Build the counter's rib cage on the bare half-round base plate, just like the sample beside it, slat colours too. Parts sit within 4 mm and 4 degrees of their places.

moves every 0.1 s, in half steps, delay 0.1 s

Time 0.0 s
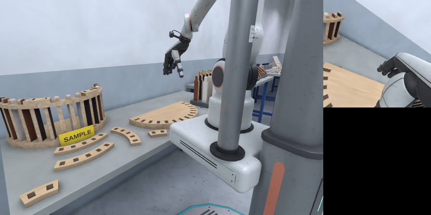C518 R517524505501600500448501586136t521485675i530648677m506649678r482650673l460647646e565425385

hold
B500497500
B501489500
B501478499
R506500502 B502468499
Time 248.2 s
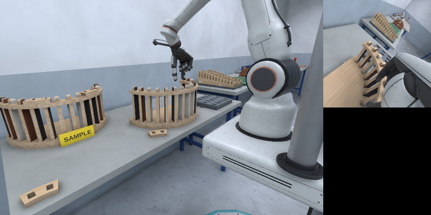C518 R526532513501600500556499583040t522524677i522609678m508562605r486557594l470555584e569431406

R452498415499464502500
R452498415499464502500
R451498417499462502500
R451498417497462500500
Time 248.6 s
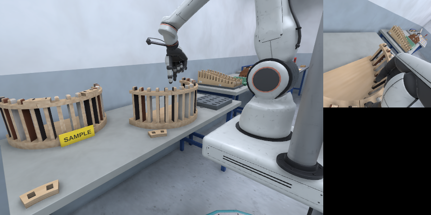C518 R514531494501600501530499595040t522524677i522609678m508562605r486557594l470555584e576427393

R451500417497464500500
R453500418498464503500
R453502418498462503500
R453508420497464500500
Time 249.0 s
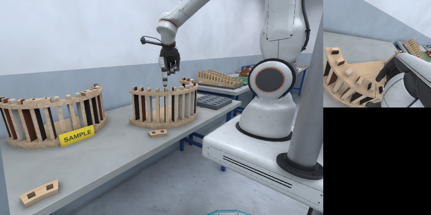C518 R503532475500600501501499600040t522524677i522609678m508562605r486557594l470555584e583425384

R458528431497470500500
R465554446496474502500
R479580468498484503500
R490600483499492502500
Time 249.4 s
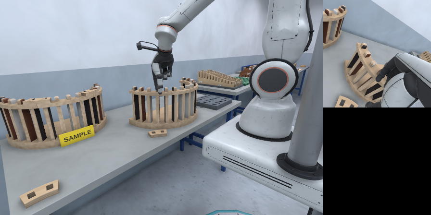C518 R494540461501600501479499598040t522524677i522609678m508562605r486557594l470555584e585425382

R498606496
R500608503
R502610504
R501606506
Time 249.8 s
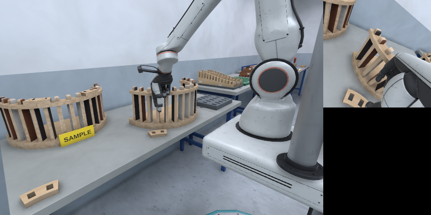C518 R494564459501600500477500597040t522524677i522609678m508562605r486557594l470555584e573427389

R502600504
R500586503
R500562503
R499542504
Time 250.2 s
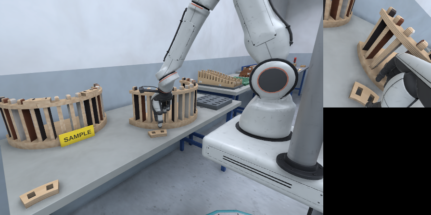C518 R494585459501600499477501597040t522524677i522609678m508562605r486557594l470555584e557432399

R500520503
hold
hold
hold
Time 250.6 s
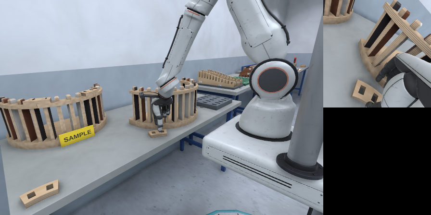C518 R493589459500600499477501597040t522524677i522609678m508562605r486557594l470555584e552435401

R502498501
hold
R502498504
R504498505
hold
R502500501
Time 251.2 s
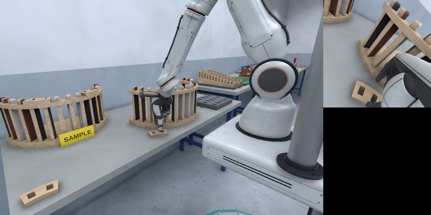C518 R494589460500600500477500597040t522524677i522609678m508562605r486557594l470555584e552435402

hold
hold
R499508494
R497520490
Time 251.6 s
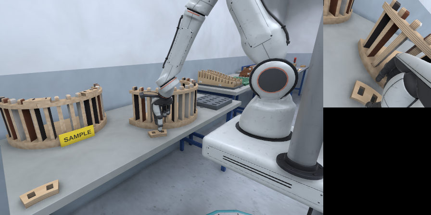C518 R494589460500600500477500597040t522524677i522609678m508562605r486557594l470555584e552435402

R497532493503498500500
R500538497t500503500i500497500
R501534498t500506500i500495500
R503526500
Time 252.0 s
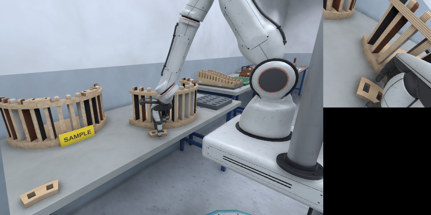C518 R493597459501600501476500597038t522526677i522608678m508562605r486557594l470555584e546439404

R503512500t499505500i499495500
R503506500t500505500i499495500
hold
Rt500505500i500494500
Rt500506500i500494500
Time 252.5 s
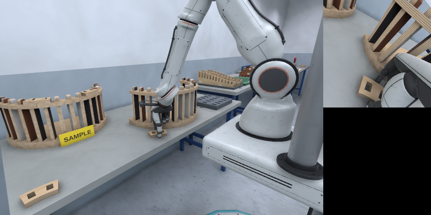C518 R493599459500600500476500597032t521529677i521603679m509561605r486557594l470555584e544440406

Ri500493500
Rt500506499i500492499
Rt500507499i500492499
R504504498t500502499i500497499
R504490498t501506499i501493499m500501499r500500499l500500499
R503468500t501511498i501488497m500500496r500500496l501500496
R502436501t502514498i502485497m500500495
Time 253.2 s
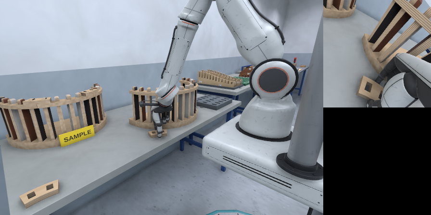C518 R493598459500600500476500597028t521531677i521600678m509561605r486557594l470555584e545440405

R503414500t501514498m500500495r500500496l501501496
R502400497497500500500m500500495r500500496l501501496
R502392497m500500496r500500496
R501388498m500500496r500501496l500501497
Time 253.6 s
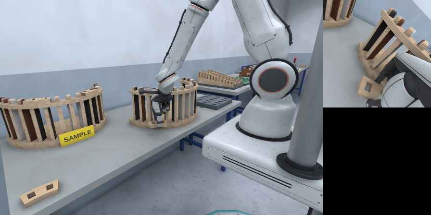C518 R493581459500600501476499597027t521532677i522598678m509562598r486557588l470556579e558432397

R501388498m500500496r500501496l500501497
R501390498m500500496r500501496l500501497
R503390500m500500496r500501496l500501497
R507392505498504499500
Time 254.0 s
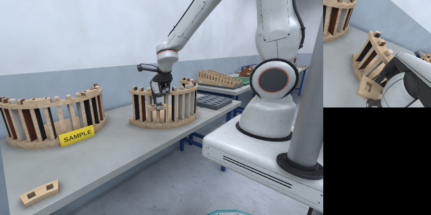C518 R493556459499600501477499597027t521532677i522598678m509562593r486558583l470558575e576426387

R514398512498512499500m500502498r499502498l500501498
R524418525498522499500
R533446536498530499500
R538470544498536499500m500501499r500502499
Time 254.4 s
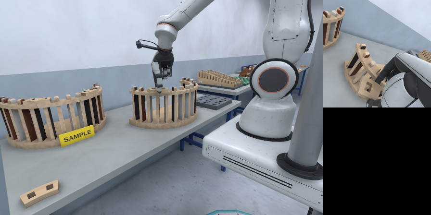C518 R496535462500600501486499599027t521532677i522598678m509563590r486559580l469559572e586425381

R539488545498538499500
R539498545498538499500
R539500545500538497500
R542498544501540498500
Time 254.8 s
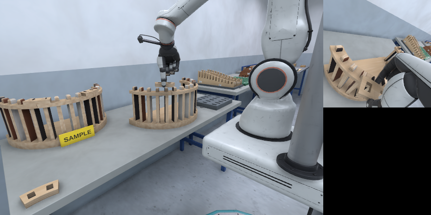C518 R504531471499600500514501599028t521532677i522598678m509564589r486561580l469559572e584425383

R542498544501540498500
R541498546501538498500
R539500545501538498500
R539500545501538498500
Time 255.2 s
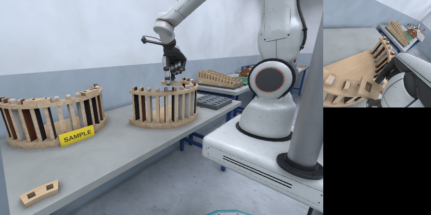C518 R513531481499600500542501591028t521532677i522598678m509564589r486561580l469559572e579426388

R539498545500538497500
R540498543500538497500
R540500543501538498500
R539500545501538498500
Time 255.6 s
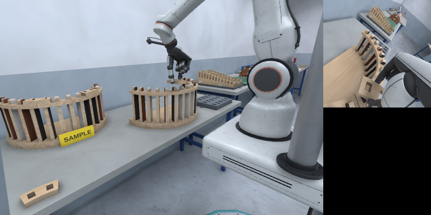C518 R521531491500600500566501575028t521532677i522598678m509564589r486561580l469559572e573427395

R538498544501536498500
R539498545501538498500
R540498543500538500500
R540498543500538500500
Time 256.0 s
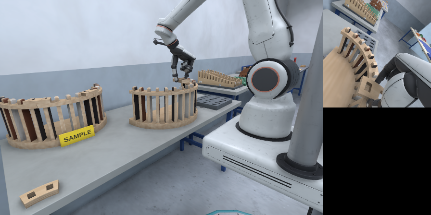C518 R530531501500600500585500553028t521532677i522598678m509564589r486561580l469559572e568430404

R539498542500536497500
R539498542500536497500
R539500545500538500500
R539498545500538500500
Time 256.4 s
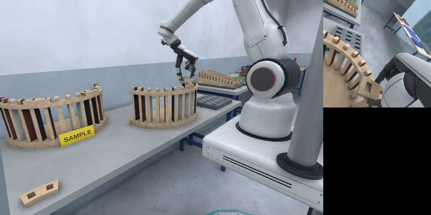C518 R539531511500600500597500526028t521532677i522598678m509564589r486561580l469559572e564435415

R539498542500536500500
R539498542500536500500
R539498542501536498500
R536500540501534498500
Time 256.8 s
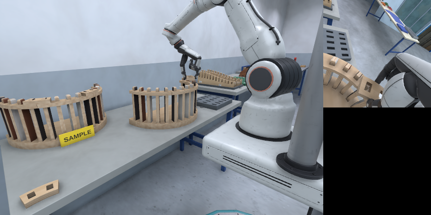C518 R547531521500600500600500497028t521532677i522598678m509564589r486561580l469559572e563442427

R530502534500528500500
R521510522500518500500
R509518509500508500500
R503514500
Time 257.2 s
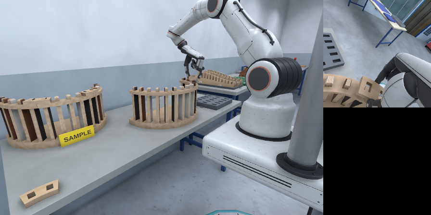C518 R554532528500600500597500476028t521532677i522598678m509564589r486561580l469559572e562450437

hold
hold
hold
R501498498
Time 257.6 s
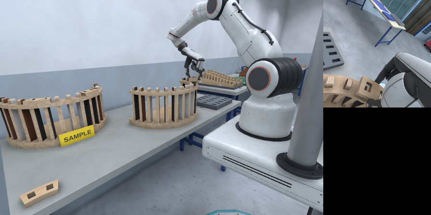C518 R554534529500600500597500475028t521532677i522598678m509564589r486561580l469559572e562451438

hold
hold
R501498496
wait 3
R503500500
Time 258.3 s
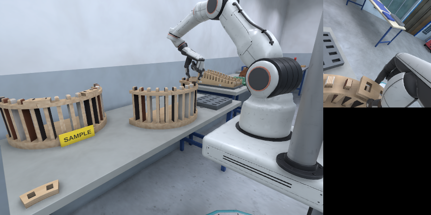C518 R554534529500600500597500475028t521532677i522598678m509564589r486561580l469559572e562451438

R504502501
R504504501
R504506501
R503508500
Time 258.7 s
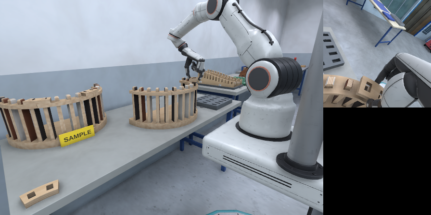C518 R555535529500600500597500475028t521532677i522598678m509564589r486561580l469559572e562451438

R501508498
R500508497
R500510497
R501512498
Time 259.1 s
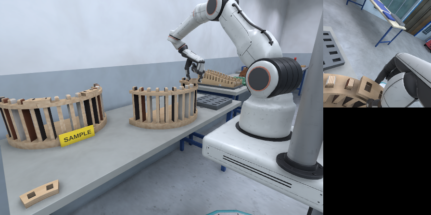C518 R555538529500600500597500475028t521532677i522598678m509564589r486561580l469559572e562452439

R501512498
hold
hold
hold
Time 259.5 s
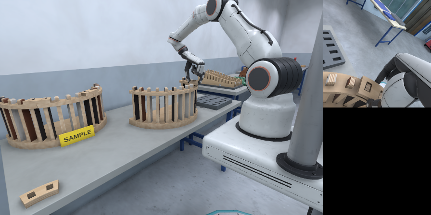C518 R555540529500600500597500475028t521532677i522598678m509564589r486561580l469559572e562452439

R501498498
R501500498
R501504498
R501510498
R501510498
R501506498
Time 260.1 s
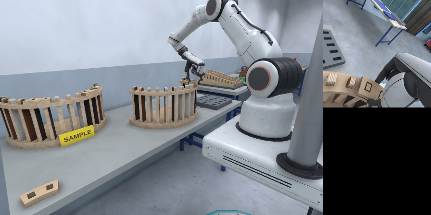C518 R555541529500600500597500475028t521532677i522598678m509564589r486561580l469559572e562452439

R500502497
hold
hold
hold
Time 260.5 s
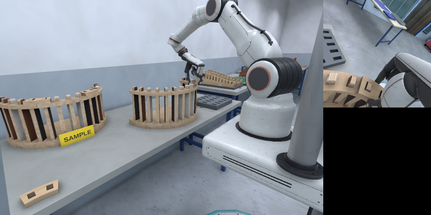C518 R555543529500600500597500475028t521532677i522598678m509564589r486561580l469559572e562453440

R501498498498500499500t500507499i500493499
R501496498t500501500i500499500
Rt500499500i500501500
R501494498t500498500i500501500
R501494498t500498500i500502500
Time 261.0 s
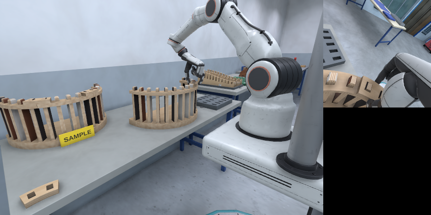C518 R555542529501600499597499475030t521531677i521600678m509564589r486561580l469559572e562453440

R501494498t500497500i500502500
Rt500494500i500508500m500498506r500497504l501498505
Ri500507500m500497510r500496505l500498504
Ri500504500m500497511r500498508l501498508
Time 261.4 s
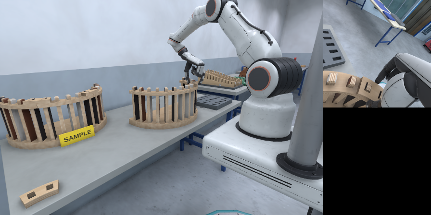C518 R555542529501600499597499475035t521527677i521604678m509564590r486560581l469558573e562453440

Rt500499500m500500509r500499505l500499505
R500496497m500501506r500500504
R500482497m500501504r500500503l500500502
R501464496502498501500r500500503l501500502
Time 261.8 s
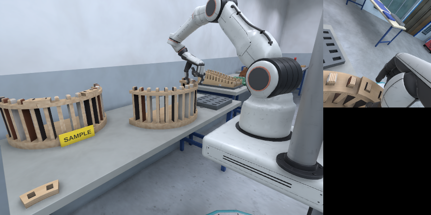C518 R555542529501600499597499475039t521524677i521608678m509562603r486557588l469556580e562453440

R494454488502496501500r500500503l501500502
R485454477500492500500i500501500r500500503l501500502
R467472460498484499500l500500502
R454488443500476500500
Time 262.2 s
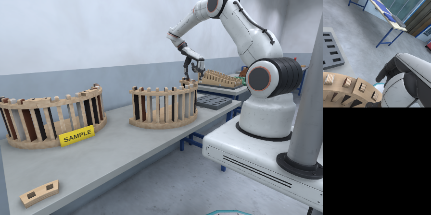C518 R553533527500600500598500478040t521524677i521608678m509562605r486557592l470556583e562449436

R439498427500470500500
R433498418500468500500
R431498417500468500500
R431498417500466500500
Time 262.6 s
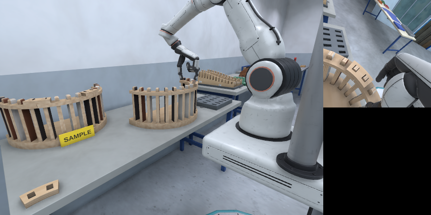C518 R540532513501600500600499500040t521524677i521609678m509562605r486558593l469556584e561440422

R431500417500466500500
R431500417500466500500
R430498419499466502500
R432498420497466500500
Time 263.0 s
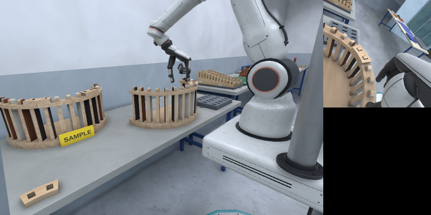C518 R524532495501600501597498526040t521524677i521609678m509562605r486558593l469556584e561434409

R433500421497466500500
R433502418499466502500
R434506419499468502500
R432514420498466503500
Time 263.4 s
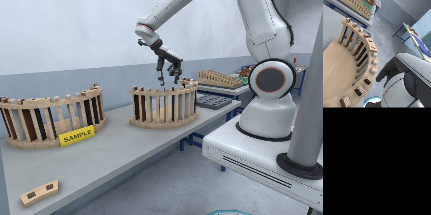C518 R508532477502600501586498551040t521524677i521609678m509562605r486558593l469556584e561431399

R432522423498466503500
R435528425499468502500
R435534425499468502500
R434536427498468503500
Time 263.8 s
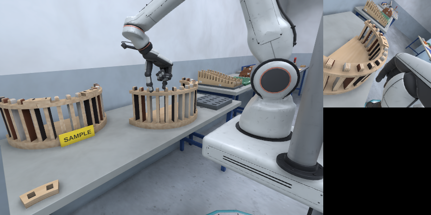C518 R493537459502600501570498571040t521524677i521609678m509562605r486558593l469556584e560430393

R436538428498468503500
R437538426499468502500
R434538427499468502500
R434536427498468503500
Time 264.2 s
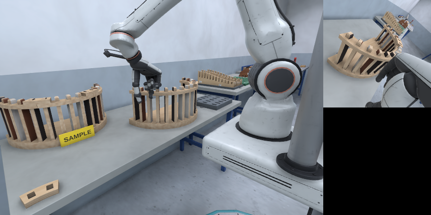C518 R478546442502600501551498586040t521524677i521609678m509562605r486558593l469556584e554432388

R434536427498468503500
R435536429498468503500
R435536429499468502500
R434536427499468502500
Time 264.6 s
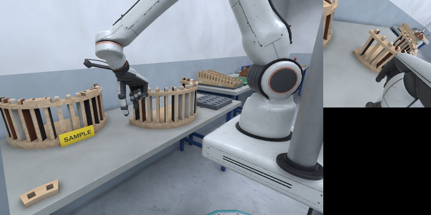C518 R463554425501600501528498596040t521524677i521609678m509562605r486558593l469556584e547435384

R434536427498468503500
R433538428496466502500
R433536428498466503500
R432536427498468503500
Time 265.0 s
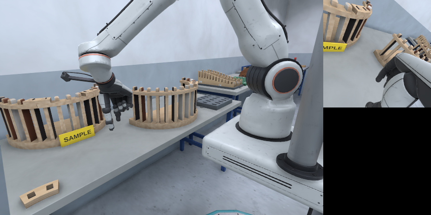C518 R448563409502600501503499600040t521524677i521609678m509562605r486558593l469556584e538440378

R432536427498468503500
R433536428498468503500
R435536429498468503500
R432536430498468503500
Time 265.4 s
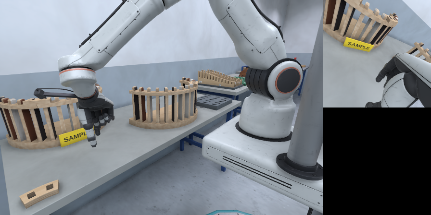C518 R433571392501600501479499598040t521524677i521609678m509562605r486558593l469556584e530447372

R430536429498466503500
R430536429498468503500
R432536427499468504500
R434536431499468504500
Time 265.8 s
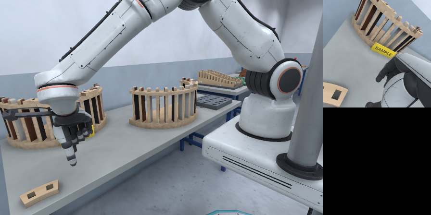C518 R418580375501600501455500589040t521524677i521609678m509562605r486558593l469556584e521456366

R442530440498472503500
R450524450498476503500
R462518463498482503500
R478510479499490502500
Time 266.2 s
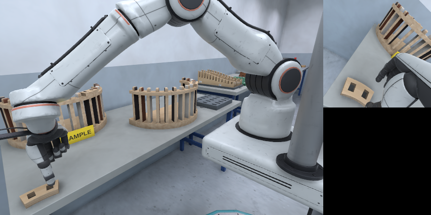C518 R406587360501600501437500577040t521524677i521609678m509562605r486558593l469556584e515466361

R489504492
hold
hold
hold
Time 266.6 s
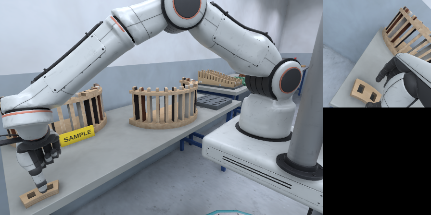C518 R402589357501600501433500575040t521524677i521609678m509562605r486558593l469556584e513469360

hold
hold
R502496504
hold
hold
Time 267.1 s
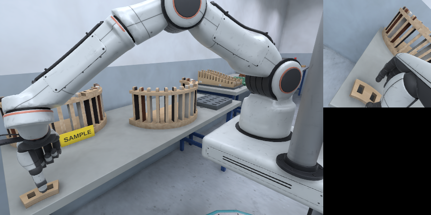C518 R402589357501600500433500575040t521524677i521609678m509562605r486558593l469556584e514469360

hold
R498510496
R496522492499498502500
R497534490
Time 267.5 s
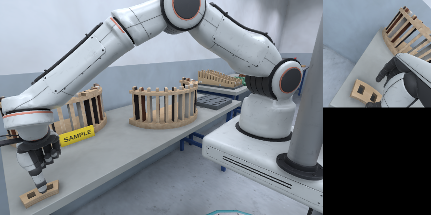C518 R402591357501600500433500575040t521524677i521609678m509562605r486558593l469556584e513470360

R499536494t500504500i500496500
R501534498t500507500i500494500
R502526501i500493500
R502512501t500506500i500493500
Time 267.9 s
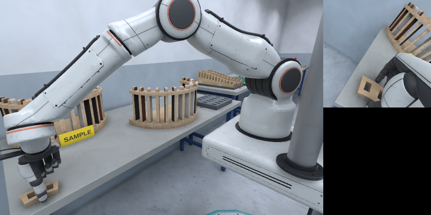C518 R401599356500600500433500574033t521529677i521605678m509562605r486558593l469556584e511475359

Rt500505500i500493500
R506506499t500505500i500493500
Rt501501499i501496499
Rt501505498i501492498r500500499
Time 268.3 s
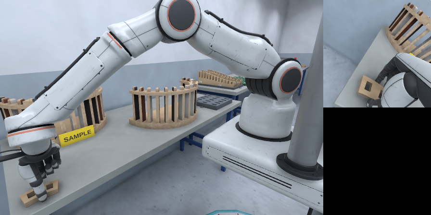C518 R401599356499600500433499574028t521533677i521602679m509562605r486558593l469556584e510475359

Rt501510498i502487497m500500496r500500496l501500497
Rt501513498i502484497l501501496
Rm500500495r500500496
R506502499m500500495r500500496l501501496
